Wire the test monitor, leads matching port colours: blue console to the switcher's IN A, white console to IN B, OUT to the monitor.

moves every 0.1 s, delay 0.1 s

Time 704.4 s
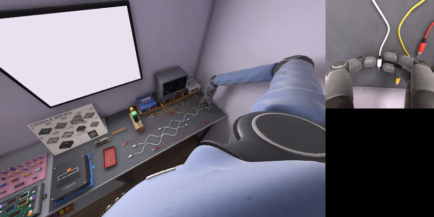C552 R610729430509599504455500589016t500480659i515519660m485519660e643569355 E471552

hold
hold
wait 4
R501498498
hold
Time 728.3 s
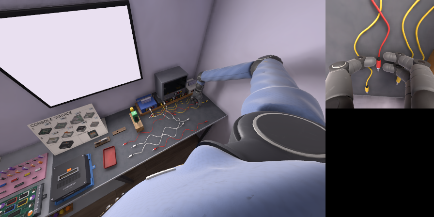C552 R588730447509599505451500587016t500480658i515518659m485518660e626575369 E471552

R501498498t500505500i500496500m500495500
R502497497500499500500i500496501
R501497498500498500500
R500497499500498500500t500504500i500495500m500495500
Ri500495500m500495500
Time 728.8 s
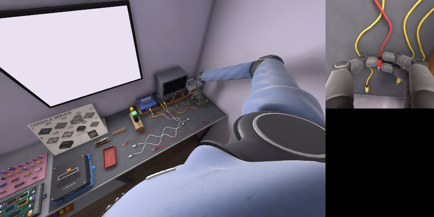C552 R589730446509600505450500586007t500485658i515514660m485514660e626575368 E471552

R500498498500499500500t500503500i500495500
Rt500499500i500499500m500499500
Rt500503498i500497498m500497498
Rt500504498m500496498
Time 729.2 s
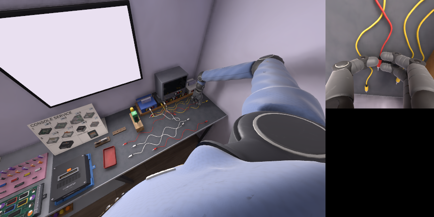C552 R589730446509600505449500586004t500485659i515511661m485512661e627575368 E471552

hold
R500497499
R502492500t500504498i500497498
R504485500t500505497
R510475498e508488496
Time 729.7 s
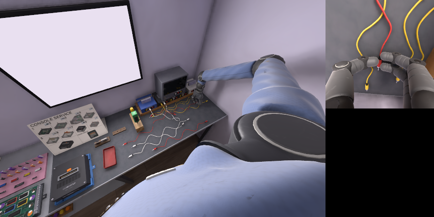C552 R589728446509600505449500586003t500486659i515510660m485512661e627574368 E471552

R517467494t500506497i500496498m500494497
R525468483
R533473472
R536481463500500500500t500507496i500495497m500493496
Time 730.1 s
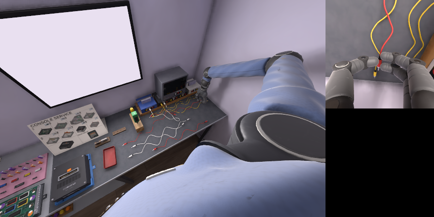C552 R598717442509599505449500586003t500486659i515510660m485512661e636568361 E471552

R537486460
R534483460
R531475464t500508495i500493497m500492496
R525462473
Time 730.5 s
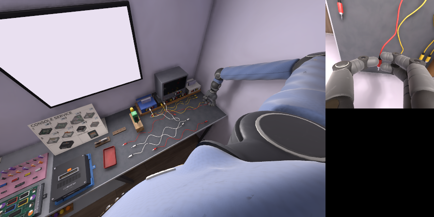C552 R613709425509599506448499586003t500486659i515510660m485512661e652561345 E471552

R516452484t500509494i500493496m500491495
R508446494
R503444500t500510494i500492495m500490495
R500444503
